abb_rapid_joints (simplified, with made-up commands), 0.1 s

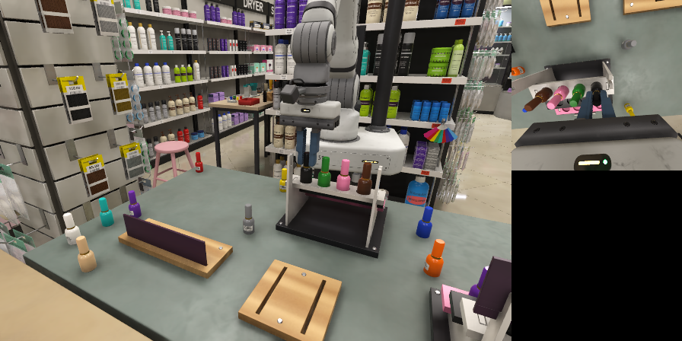R joints 6 18 118 0 44 6, 503 -48 162, 0 0 -100, -22 -98 0, 14. Torso joints 487. Base. Camera 1072 13 366, -88 -27 -38, -29 96 -1
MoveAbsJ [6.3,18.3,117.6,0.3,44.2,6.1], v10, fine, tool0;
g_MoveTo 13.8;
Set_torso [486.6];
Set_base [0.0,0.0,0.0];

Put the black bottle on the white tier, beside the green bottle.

MoveAbsJ [6.3,18.7,117.9,0.3,43.5,6.1], v30, fine, tool0;
g_MoveTo 0.0;
Set_base [0.1,0.0,0.0];
